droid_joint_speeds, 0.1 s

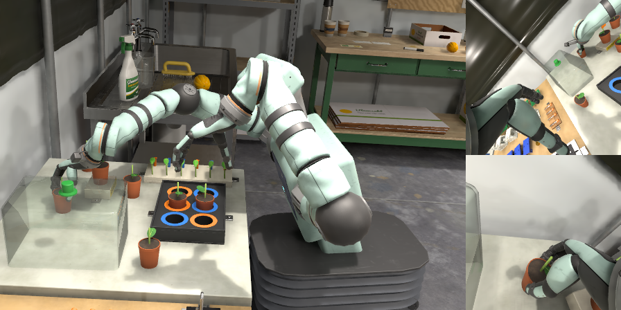R joints 132 26 -106 58 106 -83 141, 743 -5 49, 25 24 -94, 69 -73 0, 41, tips 13 10 105, 18 63 105, 3 63 105. L joints 158 106 -79 119 154 -128 95, 410 305 277, 0 0 -100, -100 0 0, 81, tips 13 10 103, 18 -89 104, 3 -90 105. Torso joints 87. Base. Camera 496 1231 704, -14 -91 -40, -99 12 7

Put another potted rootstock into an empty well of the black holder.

[0.37, -0.01, -0.22, -0.04, 0.42, -0.03, -0.12, 0.68, 0.000, 0.000, 0.000, 0.000, 0.000, 0.000, 0.000, 0.000, 0.000, 0.05, -0.01, 0.02, -0.04, 0.07, -0.09, 0.05, 0.00, 0.000, 0.000, 0.000, 0.000, 0.000, 0.000, 0.000, 0.000, 0.000, -0.012, 0.000, 0.000, 0.00]
